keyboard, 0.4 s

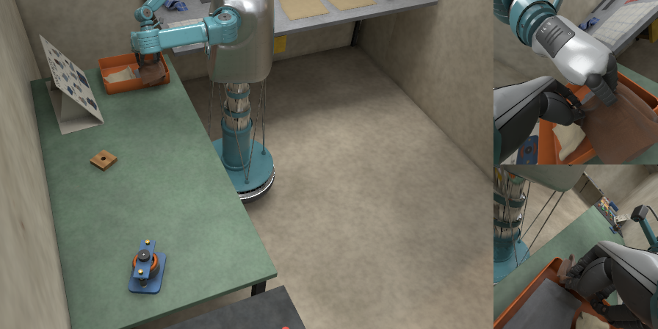R -399 1394 1984, -1 100 -1, 38 0 -92, 0, tips 14 33 124, 21 47 124, 4 50 126. L -469 1393 1957, 0 100 -1, 39 0 -92, 0, tips 17 -43 124, 22 -57 124, 4 -47 125. Base. Camera 1512, 2 73 68, 100 -3 0

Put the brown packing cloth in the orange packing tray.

R> a3 f1 w7 x1 L> a3 f2 w7
